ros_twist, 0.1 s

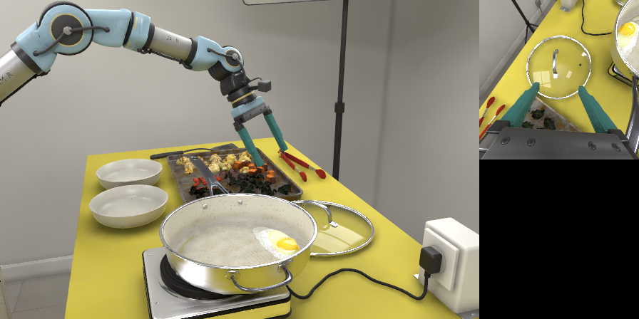R 688 -670 181, 3 -49 -87, -95 26 -18, 80. Camera -248 -1118 530, 82 47 -33, 49 -87 -2

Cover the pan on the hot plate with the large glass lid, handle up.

twist: {linear: {x: -0.003, y: -0.169, z: -0.105}, angular: {x: -0.05, y: -0.03, z: 0.16}}
gripper: {position: 0.080}
